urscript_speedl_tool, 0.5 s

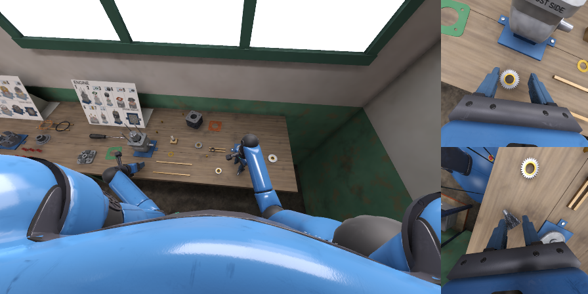R 105 781 331, -12 99 -7, -52 0 86, 34. L -504 820 348, -8 82 57, 99 0 14, 62. Base. Head 5 60. Camera 860, 0 87 50, 100 0 0

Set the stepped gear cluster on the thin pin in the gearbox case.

speedl(in_tool([0.030, -0.040, 0.029, 0.04, -0.20, -0.65]), a=5) # right
rq_move(163) # right
speedl(in_tool([0.000, 0.000, 0.000, 0.00, 0.00, 0.00]), a=5) # left
rq_move(87) # left
set_base([0.000, 0.000, 0.000])
set_head([0.00, 0.00])
